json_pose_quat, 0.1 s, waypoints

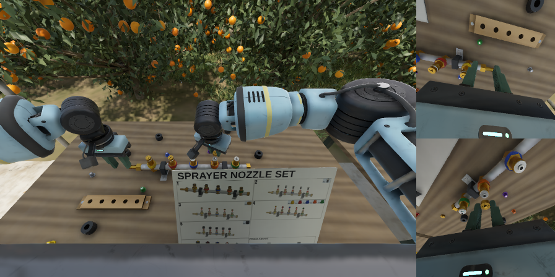R 487 -28 148, 24 -13 -96, 48 88 0, 20. L 418 298 166, 1 0 -100, 1 100 0, 34. Base. Camera 151 0 570, 69 0 -72, 0 -100 0
{"right": {"position": [0.487, -0.028, 0.148], "rotation": [0.134, 0.247, 0.959, -0.036], "gripper": 0.020}, "left": {"position": [0.418, 0.298, 0.166], "rotation": [0.003, 0.004, 1.000, 0.002], "gripper": 0.034}, "base": [0.000, 0.000, 0.000]}

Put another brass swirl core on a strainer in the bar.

{"right": {"position": [0.485, -0.027, 0.127], "rotation": [0.134, 0.244, 0.960, -0.034], "gripper": 0.000}, "left": {"position": [0.418, 0.297, 0.166], "rotation": [0.001, 0.010, 1.000, 0.000]}}
